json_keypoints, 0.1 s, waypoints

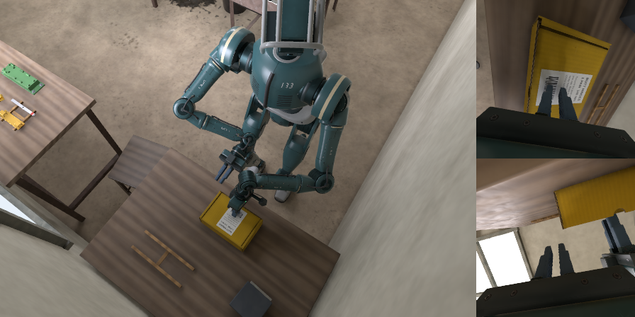R 451 -29 910, 98 -4 -20, 5 100 3, 13. L 526 106 890, 37 -1 -93, 93 -3 37, 14. Base. Camera 830 361 2227, -34 -26 -90, -56 83 -2
{"right": {"points": [334.1, -24.3, 934.1, 450.7, -45.4, 908.9, 452.2, -12.3, 910.1]}, "left": {"points": [481.5, 107.4, 1000.9, 541.8, 105.3, 895.9, 510.7, 106.2, 883.3]}, "base": [0.0, 0.0, 0.000]}

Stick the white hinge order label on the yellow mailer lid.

{"right": {"points": [335.2, -23.3, 933.3, 451.9, -44.5, 908.5, 453.5, -11.4, 910.0]}, "left": {"points": [502.6, 106.4, 1010.2, 563.8, 104.4, 905.5, 532.3, 105.3, 892.7]}, "base": [0.3, 0.0, 0.000]}
